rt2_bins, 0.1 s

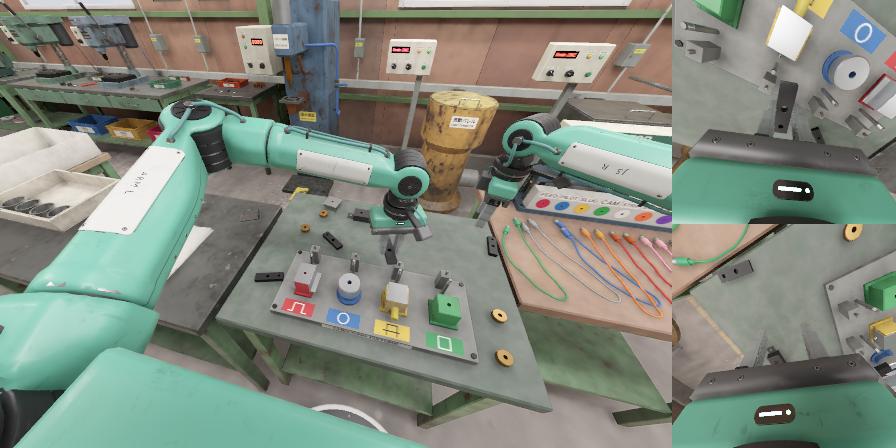R 650 -244 173, 0 1 -100, -96 27 0, 51. L 519 -23 131, 0 0 -100, -29 96 0, 22. Base. Camera 137 18 557, 70 17 -69, 24 -97 0

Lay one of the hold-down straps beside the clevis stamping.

0 128 128 128 128 128 128 136 122 121 130 128 128 114 255 128 128 128
